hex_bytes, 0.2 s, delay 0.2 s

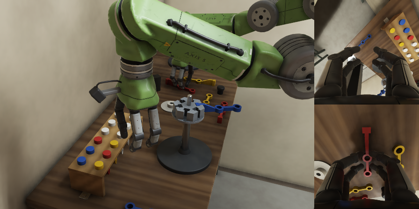R 119 622 1180, 0 100 0, 57 0 82, 11, tips 18 -14 147, 18 13 147, -18 15 147, -18 -15 147. L -31 410 533, 0 100 0, -46 0 89, 30, tips 18 23 146, 18 -23 147, -18 -23 147, -18 23 147. Base. Camera 647, 2 52 85, 100 -3 0

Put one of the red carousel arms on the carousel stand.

80380580D800800800FFF8007FF7FC8007FB8018007EC800800812800800800800800800800C3D800800800800800800800800800800800800800800800
